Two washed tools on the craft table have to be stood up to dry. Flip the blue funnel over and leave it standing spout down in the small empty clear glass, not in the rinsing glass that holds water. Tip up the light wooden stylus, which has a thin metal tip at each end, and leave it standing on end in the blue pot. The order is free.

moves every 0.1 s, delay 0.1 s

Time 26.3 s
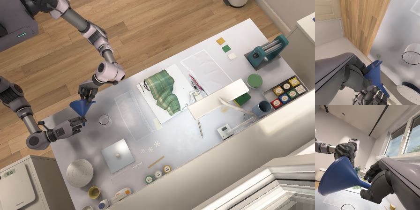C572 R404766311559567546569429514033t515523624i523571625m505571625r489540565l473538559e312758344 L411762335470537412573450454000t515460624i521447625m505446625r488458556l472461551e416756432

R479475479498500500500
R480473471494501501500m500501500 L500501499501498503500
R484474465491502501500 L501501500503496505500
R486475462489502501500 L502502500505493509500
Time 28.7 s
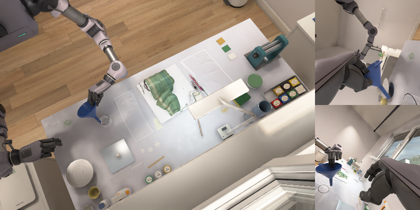C572 R389741278559579520573438529037t515521624i523573625m505573626r489540566l473538559e302749317 L421769335485563424578555530000t515460624i521447625m505446625r488457555l472460551e411756445

L507504501506490514500
L507504501507490515500
L508504501507490515500
L509504501506489515500
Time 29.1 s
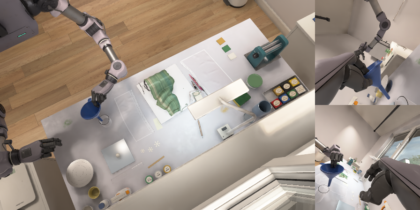C572 R389741278559579520573438529037t515521624i523573625m505573626r489540566l473538559e302749317 L424771336482567428559566547000t515460624i521447625m505446625r488457555l472460551e410756447

L509504502506489515500
L508504502506490514500
L508505501506490514500
L507504501504492512500
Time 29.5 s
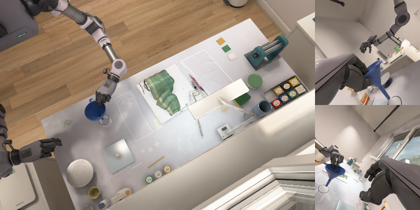C572 R389741278559579520573438529037t515521624i523573625m505573626r489540566l473538559e302749317 L428772337478569431535572560000t515460624i521447625m505446625r488457555l472460551e409755450

L504503501503495507500
L502501500501497503500
hold
L500500500500500500500
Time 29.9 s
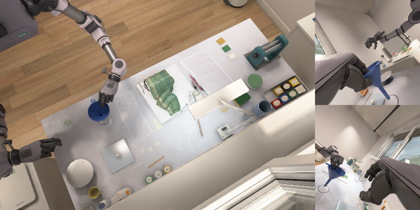C572 R389741278559579520573438529037t515521624i523573625m505573626r489540566l473538559e302749317 L430773337476569432523573565000t515460624i521447625m505446625r488457555l472460551e408755451

hold
hold
L500505500
L500512499499500499500
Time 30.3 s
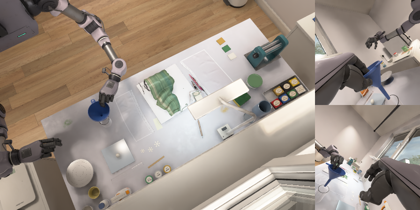C572 R389741278559579520573438529037t515521624i523573625m505573626r489540566l473538559e302749317 L430774337476569432523572565000t515460624i521447625m505446625r488457555l472460551e408755450

L500521499499500498500
L500528499
L499531499
L499530500
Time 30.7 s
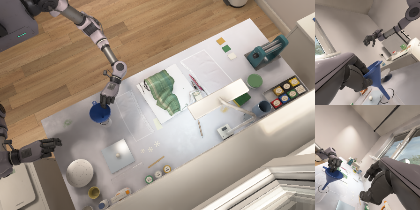C572 R389741278559579520573438529037t515521624i523573625m505573626r489540566l473538559e302749317 L430785337477569431524573564000t515460624i521447625m505446625r488457555l472460551e404758446

L500525500
L500518500
L500511500
L500507501
